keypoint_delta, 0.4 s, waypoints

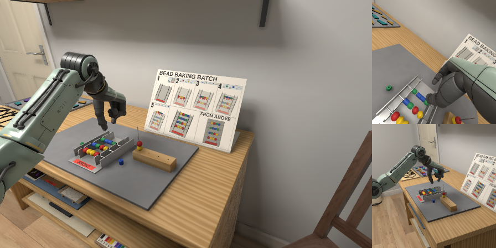R -283 321 650, -11 99 3, 29 0 96, 18, tips 19 30 149, 21 82 150, 8 52 90, -14 48 80. Base. Camera 1208, 0 45 89, 100 -1 0

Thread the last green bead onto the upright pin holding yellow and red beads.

R380561514512500498499501492t500500500i500500500m500500500r500500500 B500500500
